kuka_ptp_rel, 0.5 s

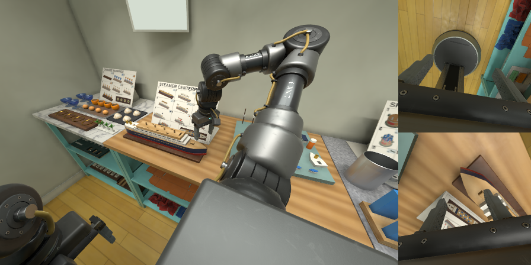R joints 18 122 -15 134 -68 18 -21, 297 -529 128, 12 -7 -99, 47 88 0, 69. L joints 124 -3 -92 123 -67 26 -138, 316 -20 127, 0 0 -100, 0 -100 0, 110. Torso joints 598. Base. Head -63 35. Camera 90 -78 490, 37 -73 -58, -89 -45 0

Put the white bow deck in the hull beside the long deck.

R: PTP_REL {A1 21.28, A2 9.61, A3 -26.48, A4 2.07, A5 -1.76, A6 5.31, A7 -8.27}
L: PTP_REL {A1 0.16, A2 0.09, A3 0.12, A4 -0.06, A5 -0.03, A6 0.24, A7 -0.07}
SET_torso({t1 -1.5})
